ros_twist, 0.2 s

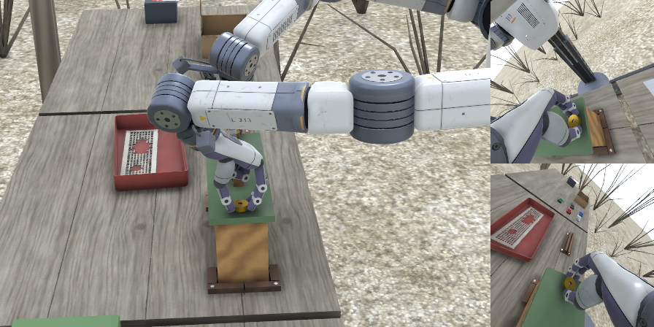R 610 -144 164, 1 0 -100, -17 -99 0, 18, tips 14 30 124, 24 64 125, 5 63 124, -10 43 56, -22 42 51. L 615 149 164, 1 -1 -100, 96 29 0, 19, tips 15 -29 124, 24 -62 124, 7 -64 125, -10 -43 56, -22 -42 51. Base. Camera 680 1349 850, -5 -89 -45, -100 7 -1

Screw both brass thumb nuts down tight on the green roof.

right_twist: {linear: {x: -0.003, y: 0.002, z: -0.002}, angular: {x: 0.00, y: 0.01, z: -0.79}}
right_gripper: {position: 0.004}
right_thumb: {thumb_x: 0.000, thumb_y: 0.000, thumb_z: 0.000}
right_index: {index_x: 0.000, index_y: 0.000, index_z: 0.000}
right_middle: {middle_x: 0.000, middle_y: 0.000, middle_z: 0.000}
right_ring: {ring_x: 0.000, ring_y: 0.000, ring_z: 0.000}
right_little: {little_x: 0.000, little_y: 0.000, little_z: 0.000}
left_twist: {linear: {x: -0.001, y: 0.002, z: -0.002}, angular: {x: 0.00, y: -0.01, z: -0.74}}
left_gripper: {position: 0.004}
left_thumb: {thumb_x: 0.000, thumb_y: 0.000, thumb_z: 0.000}
left_index: {index_x: 0.000, index_y: 0.000, index_z: 0.000}
left_middle: {middle_x: 0.000, middle_y: 0.000, middle_z: 0.000}
left_ring: {ring_x: 0.000, ring_y: 0.000, ring_z: 0.000}
left_little: {little_x: 0.000, little_y: 0.000, little_z: 0.000}
cmd_vel: {linear: {x: 0.000, y: 0.000}, angular: {z: 0.00}}
